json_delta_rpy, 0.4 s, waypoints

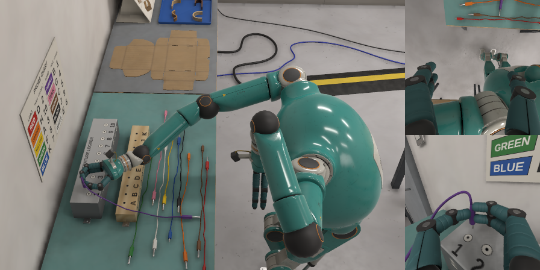R 803 130 145, 80 60 0, 60 -80 0, 2, tips 0 -11 130, 12 7 131, -12 9 131. L 224 291 350, 0 0 -100, 0 -100 0, 126, tips 0 75 145, 12 -74 147, -12 -74 147. Base. Camera 348 1256 1449, 3 -73 -69, -100 -4 0

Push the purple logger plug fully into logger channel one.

{"right": {"position": {"x": -10.0, "y": 5.3, "z": -9.6}, "rotation": {"roll": -0.1, "pitch": -1.3, "yaw": 0.0}, "grip": 0.00, "thumb": {"thumb_x": 0.0, "thumb_y": 19.5, "thumb_z": -16.4}, "index": {"index_x": 0.0, "index_y": -17.5, "index_z": -12.2}, "middle": {"middle_x": 0.0, "middle_y": -18.7, "middle_z": -12.3}}, "base": {"forward": 0.2, "left": 0.3, "turn_left": 0.0}}
